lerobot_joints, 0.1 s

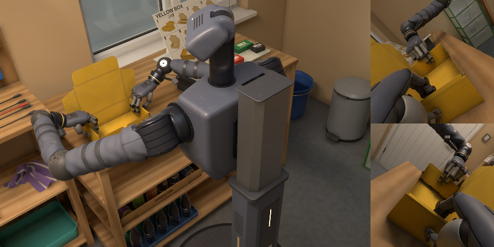R joints 56 23 -57 71 102 -64 -65, 572 -7 40, 2 32 -95, -3 95 32, 4, tips 17 41 120, 22 60 124, 6 60 123, -11 44 57, -22 42 51. L joints 56 44 -54 63 121 -78 -85, 575 227 52, 1 -35 -94, -1 94 -35, 14, tips 15 -35 123, 24 -64 125, 6 -64 124, -10 -42 60, -22 -40 54. Torso joints 601. Base. Camera -693 670 1064, 64 -46 -62, -62 -78 -6
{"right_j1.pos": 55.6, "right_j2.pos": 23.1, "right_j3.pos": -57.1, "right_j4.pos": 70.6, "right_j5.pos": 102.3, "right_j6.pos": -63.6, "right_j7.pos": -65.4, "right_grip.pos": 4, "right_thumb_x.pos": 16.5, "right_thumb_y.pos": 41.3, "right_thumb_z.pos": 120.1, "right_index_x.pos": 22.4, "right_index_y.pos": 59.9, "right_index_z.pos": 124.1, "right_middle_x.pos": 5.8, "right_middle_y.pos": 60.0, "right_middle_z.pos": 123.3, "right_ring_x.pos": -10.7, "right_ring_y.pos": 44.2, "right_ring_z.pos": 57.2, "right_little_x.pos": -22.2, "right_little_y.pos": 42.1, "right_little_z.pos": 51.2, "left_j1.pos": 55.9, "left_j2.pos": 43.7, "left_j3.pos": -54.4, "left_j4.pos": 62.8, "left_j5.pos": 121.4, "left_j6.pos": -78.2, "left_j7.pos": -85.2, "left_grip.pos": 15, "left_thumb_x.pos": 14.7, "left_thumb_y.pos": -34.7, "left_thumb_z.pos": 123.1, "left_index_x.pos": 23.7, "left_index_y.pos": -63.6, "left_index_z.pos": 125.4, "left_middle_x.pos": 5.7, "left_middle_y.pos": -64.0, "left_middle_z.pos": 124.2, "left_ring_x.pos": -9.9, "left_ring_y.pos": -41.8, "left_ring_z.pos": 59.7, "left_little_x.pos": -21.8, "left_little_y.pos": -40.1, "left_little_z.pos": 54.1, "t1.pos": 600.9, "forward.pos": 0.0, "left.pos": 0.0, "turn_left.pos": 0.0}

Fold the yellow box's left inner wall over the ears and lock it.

{"right_j1.pos": 55.0, "right_j2.pos": 22.0, "right_j3.pos": -57.6, "right_j4.pos": 68.0, "right_j5.pos": 102.4, "right_j6.pos": -63.9, "right_j7.pos": -66.2, "right_grip.pos": 0, "right_thumb_x.pos": 18.4, "right_thumb_y.pos": 58.8, "right_thumb_z.pos": 112.5, "right_index_x.pos": 21.0, "right_index_y.pos": 48.9, "right_index_z.pos": 119.5, "right_middle_x.pos": 5.8, "right_middle_y.pos": 51.0, "right_middle_z.pos": 119.1, "right_ring_x.pos": -10.7, "right_ring_y.pos": 43.5, "right_ring_z.pos": 55.6, "right_little_x.pos": -21.6, "right_little_y.pos": 41.8, "right_little_z.pos": 51.9, "left_j1.pos": 56.2, "left_j2.pos": 43.0, "left_j3.pos": -54.5, "left_j4.pos": 61.2, "left_j5.pos": 121.4, "left_j6.pos": -78.8, "left_j7.pos": -85.9, "left_grip.pos": 0, "left_thumb_x.pos": 16.7, "left_thumb_y.pos": -51.6, "left_thumb_z.pos": 116.6, "left_index_x.pos": 21.7, "left_index_y.pos": -50.8, "left_index_z.pos": 120.5, "left_middle_x.pos": 5.8, "left_middle_y.pos": -54.2, "left_middle_z.pos": 120.4, "left_ring_x.pos": -9.9, "left_ring_y.pos": -41.7, "left_ring_z.pos": 59.3, "left_little_x.pos": -20.8, "left_little_y.pos": -41.0, "left_little_z.pos": 53.4, "t1.pos": 600.0, "forward.pos": 0.0, "left.pos": 0.0, "turn_left.pos": 0.0}
